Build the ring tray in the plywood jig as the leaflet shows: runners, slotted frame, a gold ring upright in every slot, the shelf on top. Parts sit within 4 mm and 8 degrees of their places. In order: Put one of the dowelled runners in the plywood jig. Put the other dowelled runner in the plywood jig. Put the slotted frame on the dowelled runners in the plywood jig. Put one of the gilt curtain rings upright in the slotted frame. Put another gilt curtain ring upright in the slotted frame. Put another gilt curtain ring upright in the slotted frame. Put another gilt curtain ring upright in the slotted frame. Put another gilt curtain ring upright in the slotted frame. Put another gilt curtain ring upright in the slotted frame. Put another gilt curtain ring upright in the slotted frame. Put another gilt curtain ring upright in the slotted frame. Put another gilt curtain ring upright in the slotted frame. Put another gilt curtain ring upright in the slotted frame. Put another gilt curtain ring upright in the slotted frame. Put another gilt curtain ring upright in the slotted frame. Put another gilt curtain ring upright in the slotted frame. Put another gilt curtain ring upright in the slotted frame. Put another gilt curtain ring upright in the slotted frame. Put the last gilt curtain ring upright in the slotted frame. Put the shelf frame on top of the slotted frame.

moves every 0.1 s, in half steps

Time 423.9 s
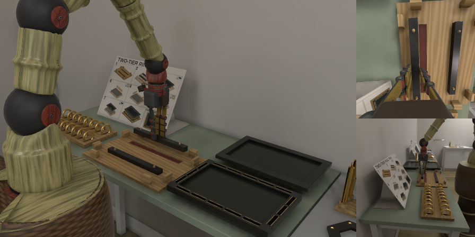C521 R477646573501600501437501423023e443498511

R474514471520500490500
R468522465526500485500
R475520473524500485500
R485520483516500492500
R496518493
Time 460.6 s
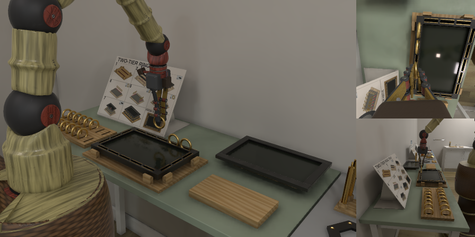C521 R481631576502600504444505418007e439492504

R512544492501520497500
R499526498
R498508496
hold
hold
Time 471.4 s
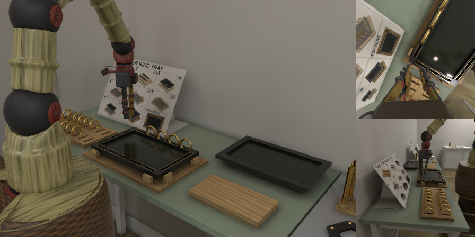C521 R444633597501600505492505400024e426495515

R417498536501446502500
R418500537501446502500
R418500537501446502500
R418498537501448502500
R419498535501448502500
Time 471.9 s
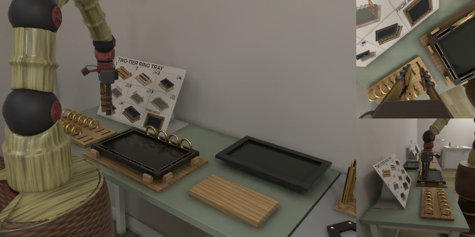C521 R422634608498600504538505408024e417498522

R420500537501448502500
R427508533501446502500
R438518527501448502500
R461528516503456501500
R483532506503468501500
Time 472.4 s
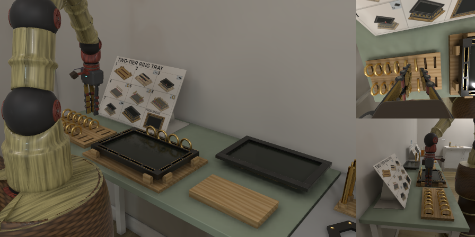C521 R407638615496600503572505430024e411504529

R495520498501482502500
hold
R501496497
hold
R501500497
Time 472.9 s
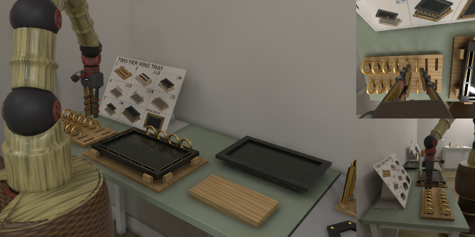C521 R407641615495600503577506436024e411506530

R499510498
R499522498
R500530496
R501530497502500499492
R501526497
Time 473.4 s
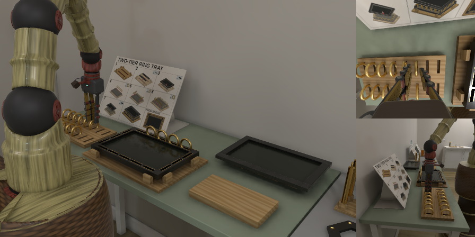C521 R407648615496600503577505436024e411509533

R498518496
R498508496
R501500497
hold
R501496497500500500484
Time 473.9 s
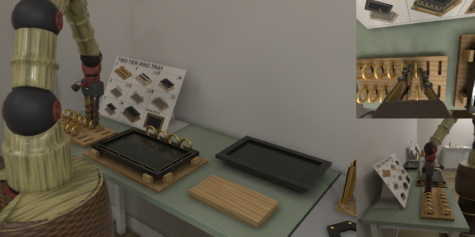C521 R407650615496600504577506436015e410510534

hold
hold
hold
hold
hold
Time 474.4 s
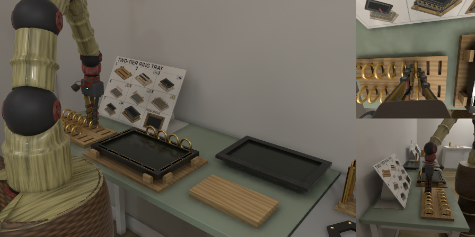C521 R407651615496600503577505436007e410510534

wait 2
R501476497
R501450497500506500500
R501422497500524500500
R502410495500540500500
R512414492500550500500
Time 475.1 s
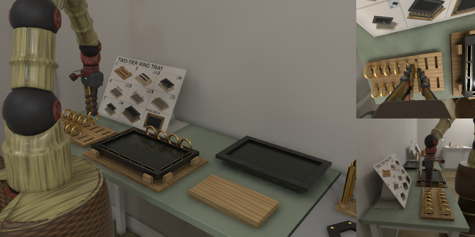C521 R407638615496600505567506426007e410503528

R527426486498552501500
R550452479498554501500
R568472470500554500500
R584490462500554500500
R590492461499552498500
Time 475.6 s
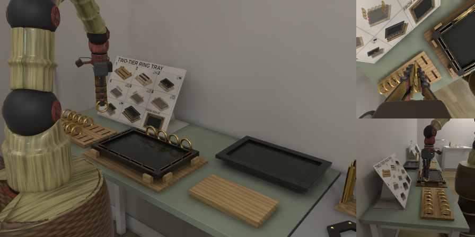C521 R420627610498600506525506403007e416496520

R591496458499552498500
R589496459499552498500
R589496459499554498500
R592496460499554498500
R592498460500552500500
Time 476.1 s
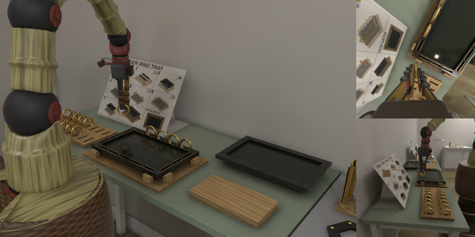C521 R444627600501600505478505403007e424493514

R588500462500552500500
R570518466499552498500
R548538475499550498500
R522548486499536498500
R507542496501520497500
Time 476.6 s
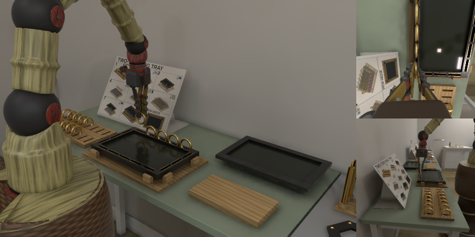C521 R460633593502600504439505421007e432496514

R498526496501508497500
hold
hold
hold
R503510496
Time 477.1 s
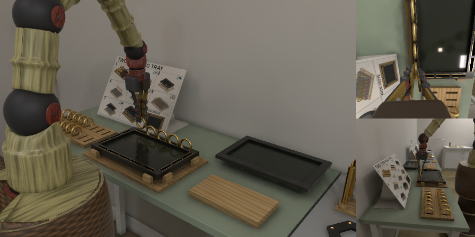C521 R460637593504600504437506423007e432497516

R501524497
R501530497
R499524498501500502512
R500512496
hold
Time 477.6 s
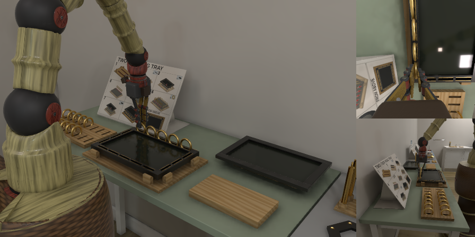C521 R460643593503600504437505423007e433500519

hold
hold
hold
hold
hold
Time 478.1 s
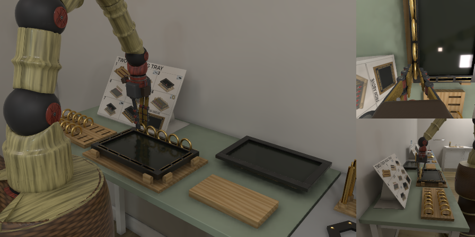C521 R460643593503600504437505423019e433500519

R499476498
R496454497500498500500
R475440499502486499500
R452446498500470500505
R429466502499458498500
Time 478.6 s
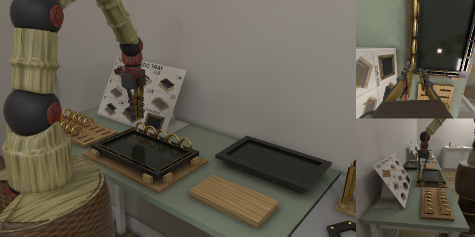C521 R453633593503600505448506415019e429495514

R420488505500450500500
R414502504498446501500
R414500504498446501500
R414498504500448500500
R414498504501448502500
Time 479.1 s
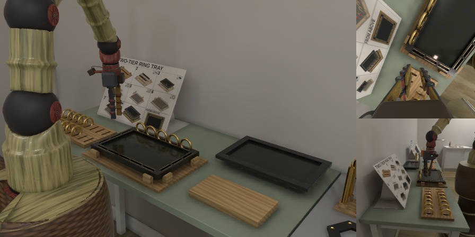C521 R431633595501600505492505400024e420493513

R414500504501446502500
R414500504499446503500
R414500504499448503500
R414498504501448502500
R414498504501448502500
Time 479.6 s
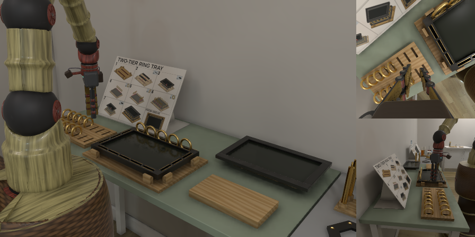C521 R409634597498600505538505408024e411494515

R414500504501446502500
R423508503501446502500
R436518502500448500500
R460528500498458501500
R479532499499468503500
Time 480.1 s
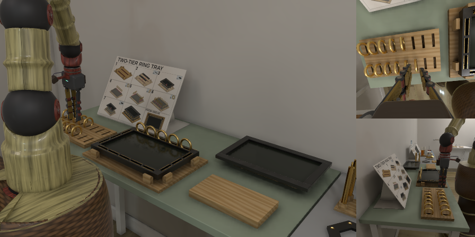C521 R393639598497600503573504432024e404497518

R495520498501482502500
hold
hold
R500496496
R501500497
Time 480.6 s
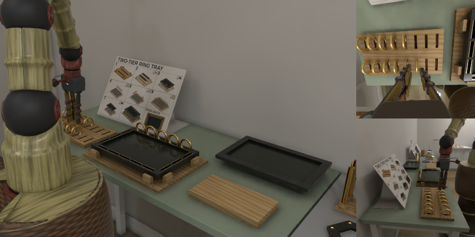C521 R393641598496600503577505436024e404498520

R501512497
R501522497
R500530496
R500532496501500502492
R500528496
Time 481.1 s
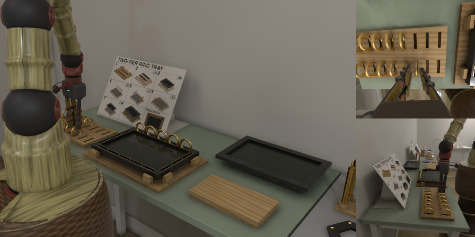C521 R393648597495600503577505436024e403502523

R501520497
R501508497
R500502496
hold
R500496496500498500484
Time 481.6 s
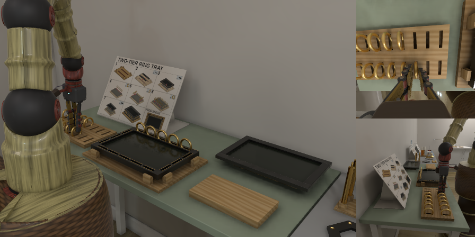C521 R393650597495600503577506436015e403503524

hold
hold
hold
hold
R499498498
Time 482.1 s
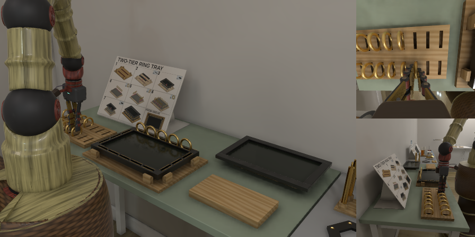C521 R393650597495600503577506437007e404503524

hold
hold
hold
R501474497
R501446497
R503408496
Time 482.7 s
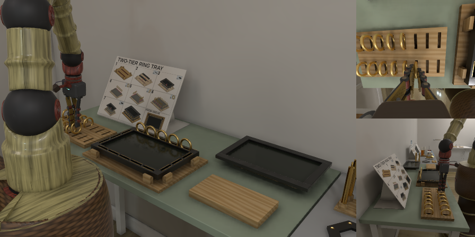C521 R393644598495600503577506437007e404501522

R511390490
R544402477
R580434459
R608468447
R617488442499502498500
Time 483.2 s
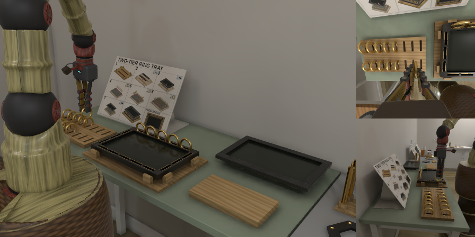C521 R410627589494600504577507437007e411489508

R619498439
R617498438
R617496438
R618498437
R619498439
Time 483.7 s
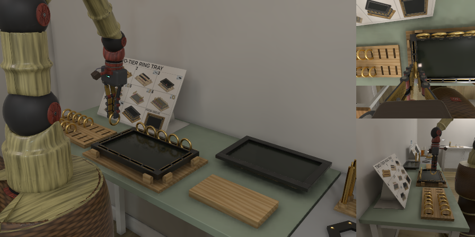C521 R440627574495600504577507437007e421486498

R619498439
R619498439
R619498439
R619498439
R619498439
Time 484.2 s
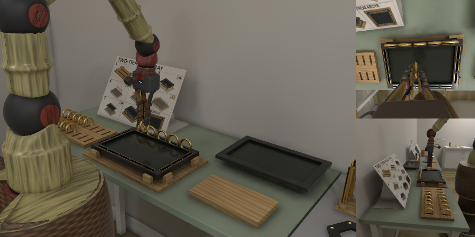C521 R470627560494600504577507436007e432485492

R619498439
R619496439
R619496439
R615502439
R596518451
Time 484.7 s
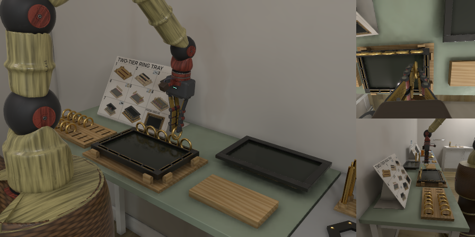C521 R499627545495600504577507436007e445487488

R572536461
R538548478
R514546493
R499530498
R499508498499500498500
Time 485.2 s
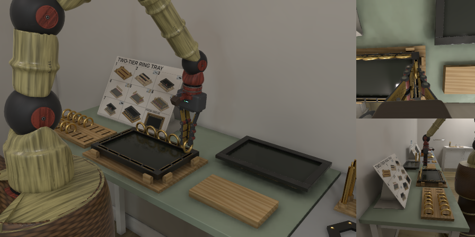C521 R506637542496600504577506436007e453493491

R498498496
hold
hold
hold
R500512500
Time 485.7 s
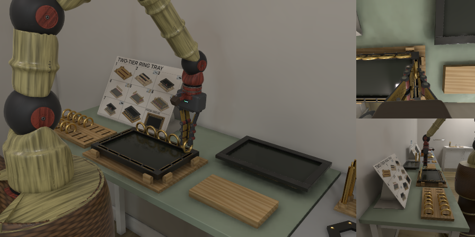C521 R506637542496600503577505436007e453493491

R498524501
R497530499
R500524500502500499512
R501514497
hold
